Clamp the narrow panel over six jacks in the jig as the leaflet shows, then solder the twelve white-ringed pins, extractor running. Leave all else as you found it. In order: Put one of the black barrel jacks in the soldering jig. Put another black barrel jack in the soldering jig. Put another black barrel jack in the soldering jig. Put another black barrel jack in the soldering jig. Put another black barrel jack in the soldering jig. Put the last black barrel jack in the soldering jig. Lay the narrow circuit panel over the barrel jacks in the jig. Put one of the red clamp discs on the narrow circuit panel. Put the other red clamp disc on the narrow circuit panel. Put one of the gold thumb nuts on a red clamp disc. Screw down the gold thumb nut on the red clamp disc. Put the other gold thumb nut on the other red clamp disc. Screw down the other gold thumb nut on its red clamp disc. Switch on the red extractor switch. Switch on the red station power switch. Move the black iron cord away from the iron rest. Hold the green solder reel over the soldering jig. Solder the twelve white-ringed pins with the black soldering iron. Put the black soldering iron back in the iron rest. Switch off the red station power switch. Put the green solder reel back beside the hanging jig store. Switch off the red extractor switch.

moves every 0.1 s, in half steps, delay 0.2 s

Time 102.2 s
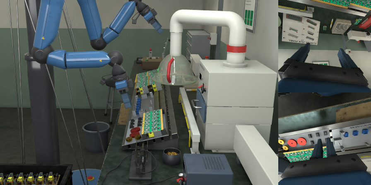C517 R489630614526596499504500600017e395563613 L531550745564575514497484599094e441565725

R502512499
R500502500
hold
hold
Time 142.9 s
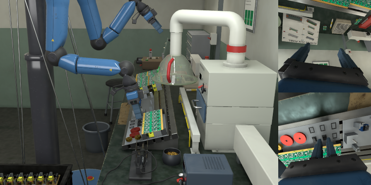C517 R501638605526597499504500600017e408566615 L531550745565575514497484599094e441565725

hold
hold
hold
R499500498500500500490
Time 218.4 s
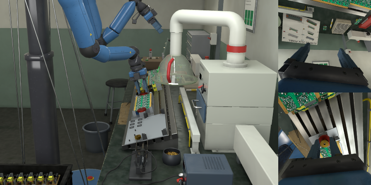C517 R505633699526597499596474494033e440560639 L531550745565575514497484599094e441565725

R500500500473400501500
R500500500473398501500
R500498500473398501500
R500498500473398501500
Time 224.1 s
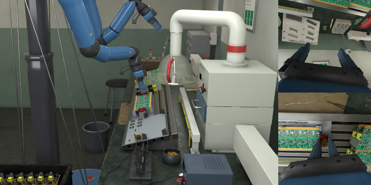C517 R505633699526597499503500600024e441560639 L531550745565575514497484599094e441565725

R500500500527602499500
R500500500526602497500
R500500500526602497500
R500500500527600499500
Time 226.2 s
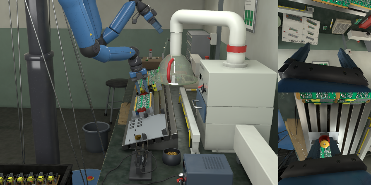C517 R505633699526597499591476533033e440560639 L531550745565575514497484599094e441565725

R500500500473398501500
R500500500473400501500
R500500500473400501500
R500500500473398501500
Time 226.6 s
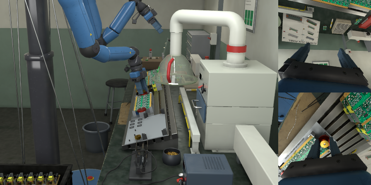C517 R505633699526597499540490591033e440560639 L531550745565575514497484599094e441565725

R500500500473398501500
R500500500473398501500
R500500500473398501500
R500500500473400501500
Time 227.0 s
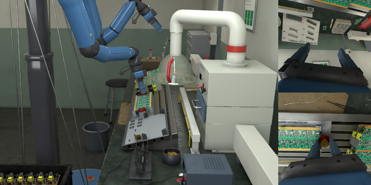C517 R505633699526597499465510593033e440560639 L531550745565575514497484599094e441565725

R500500500471400502500
R500498500472398499500
R500498500473398501500
R499500498473398501500
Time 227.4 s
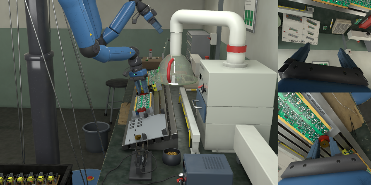C517 R505633699526597499411524539033e440560639 L531550745565575514497484599094e441565725

R500500500473398501500
R500500500473400501500
R500498500473398501500
R500500500473398501500
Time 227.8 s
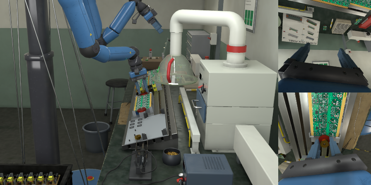C517 R505633699526597499411523461033e441560639 L531550745565575514497484599094e441565725

R500500500473398501500
R500500500472398499500
R500500500472398499500
R498500501473400501500
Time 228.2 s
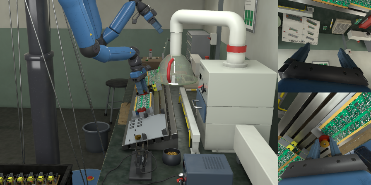C517 R505633699526597499465508407033e440560639 L531550745565575514497484599094e441565725

R500500500473400501500
R500498500475408503500
R499498498485446501500
R500500500496482499500
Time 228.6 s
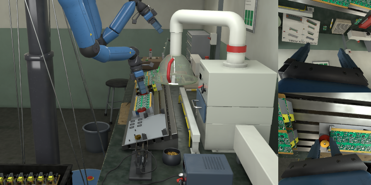C517 R505633699526597499539488409033e441560639 L531550745565575514497484599094e441565725

hold
hold
R500498500500502500467
hold
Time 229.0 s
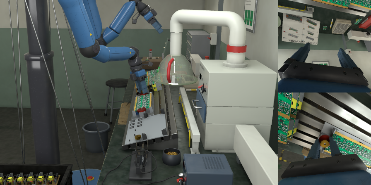C517 R505633699526597499553485417033e440560639 L531550745565575514497484599094e441565725

R500500500
hold
hold
hold
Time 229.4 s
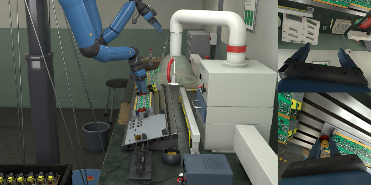C517 R505633699526597499552485416025e440560639 L531550745565575514497484599094e441565725

R500500500503508501500
R500500500513546500500
R500500500523584498500
R500500500527600499500
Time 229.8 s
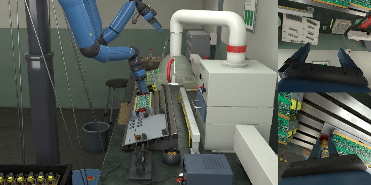C517 R505633699526597499546487412024e441560639 L531550745565575514497484599094e441565725

R500500500527600499500
R500500500527600499500
R500500500529602498500
R500500500529602498500
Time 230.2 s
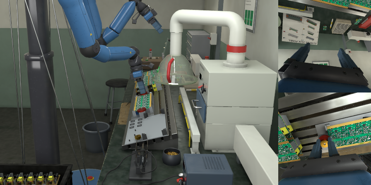C517 R505633699526597499474506404024e441560639 L531550745565575514497484599094e441565725

R500500500527602499500
R500500500527602499500
R500500500527602499500
R500500500527600499500
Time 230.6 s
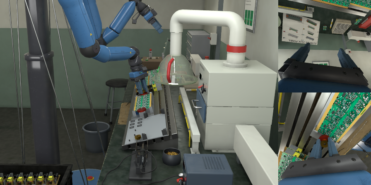C517 R505633699526597499415522452024e441560639 L531550745565575514497484599094e441565725

R500500500527602499500
R500500500527602499500
R500500500527602499500
R500500500527602499500
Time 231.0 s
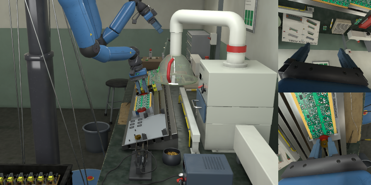C517 R505633699526597499408525530024e441560639 L531550745565575514497484599094e441565725

R500500500527602499500
R500500500527602499500
R500500500527600499500
R500500500527600499500
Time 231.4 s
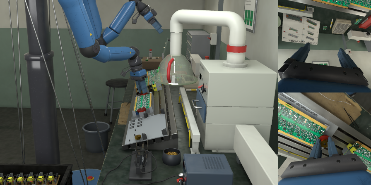C517 R505633699526597499457512589024e441560639 L531550745565575514497484599094e441565725

R500500500527602499500
R500500500527602499500
R500500500525596499500
R500502500519572500500
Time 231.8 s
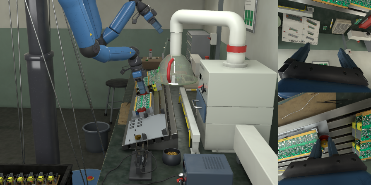C517 R505633699526597499531493595024e441560639 L531550745565575514497484599094e441565725

R500500500500496500500
hold
hold
hold
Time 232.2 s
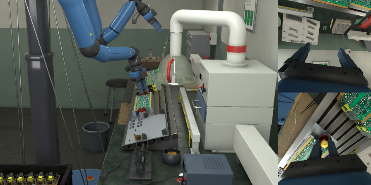C517 R505633699526597499555486583024e441560639 L531550745565575514497484599094e441565725

hold
R502500499500498500512
hold
hold
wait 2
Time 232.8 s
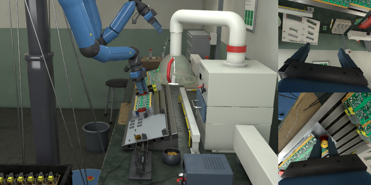C517 R505633699525597499554486583026e441560639 L531550745565575514497484599094e441565725

R500500500
hold
R496488499
R491472499
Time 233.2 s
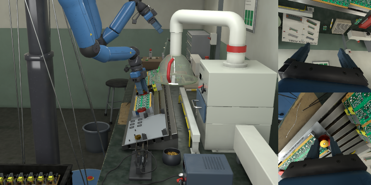C517 R505633699525597499553487584036e441560639 L531550745565575514497484599094e441565725

R488460490
R487454475497498499500
R488464443
R491484410498496501500
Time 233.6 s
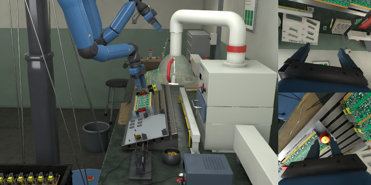C517 R503625697526597499552487584036e437562635 L531550745565575514497484599094e441565725

R491500388498494501500
R492504379498494501500
R493504375498494501500
R494502377497494499500
